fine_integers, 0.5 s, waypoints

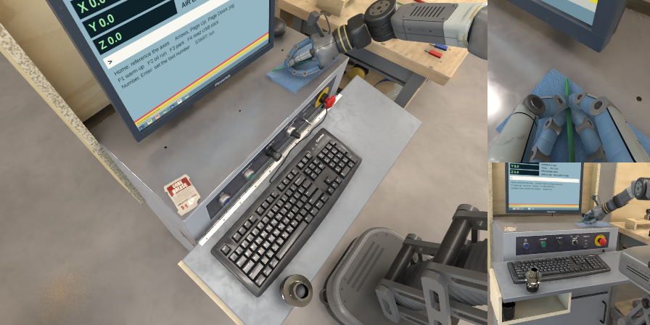R 692 -20 993, 66 47 -59, 7 -82 -57, 2, tips 0 -7 123, 7 0 123, 0 8 123, -8 0 123. Camera 392 498 1498, 34 -37 -86, -75 -66 -1
69227,-2018,99258,-23681,1955,-9203,175,0,-724,12276,670,0,12325,0,791,12281,-838,0,12256

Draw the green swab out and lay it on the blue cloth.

69159,-1976,98672,-23680,1956,-9200,0,0,-420,12126,-14,0,11931,-200,291,11981,-318,0,12014
